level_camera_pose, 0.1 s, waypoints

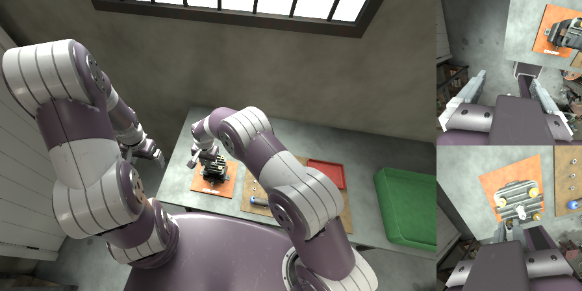R -49 750 404, 0 100 0, 95 0 -31, 17. L -249 636 346, 0 100 0, 98 0 -21, 94. Base. Camera 1725, 0 84 55, 100 0 0
R488687351500600500595500469017 L438659337500600500598500479094 B500500500

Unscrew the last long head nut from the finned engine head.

R488687351500600500582500443017
